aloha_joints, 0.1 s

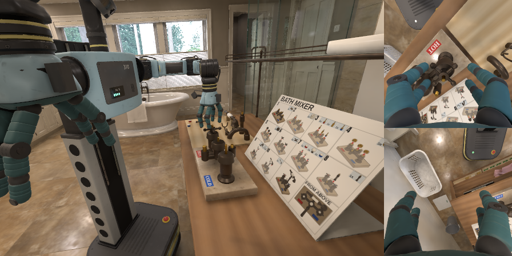R joints -34 85 60 116 -82 116 114, 345 -430 303, 0 0 -100, 0 100 0, 112, tips 19 -66 131, 19 66 131, -19 66 131, -19 -66 131. L joints 88 39 -89 108 88 -89 -42, 443 111 169, 1 0 -100, 35 94 0, 70, tips 18 43 131, 19 -43 131, -19 -43 131, -19 43 131. Torso joints 650. Base. Camera 586 -578 416, -30 89 -36, 95 29 -7
[1.540, 0.681, -1.558, 1.877, 1.537, -1.561, -0.736, 0.63, 0.018, 0.043, 0.131, 0.019, -0.043, 0.131, -0.019, -0.043, 0.131, -0.019, 0.043, 0.131, -0.590, 1.480, 1.055, 2.018, -1.430, 2.020, 1.981, 1.00, 0.019, -0.066, 0.131, 0.019, 0.066, 0.131, -0.019, 0.066, 0.131, -0.019, -0.066, 0.131, 0.650, 0.000, 0.000, 0.000]

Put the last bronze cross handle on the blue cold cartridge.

[1.569, 0.916, -1.561, 2.074, 1.573, -1.568, -0.633, 0.63, 0.018, 0.044, 0.131, 0.019, -0.043, 0.131, -0.019, -0.043, 0.131, -0.019, 0.043, 0.131, -0.587, 1.484, 1.058, 2.017, -1.426, 2.024, 1.984, 1.00, 0.019, -0.066, 0.131, 0.019, 0.066, 0.131, -0.019, 0.066, 0.131, -0.019, -0.066, 0.131, 0.648, 0.000, 0.000, 0.000]
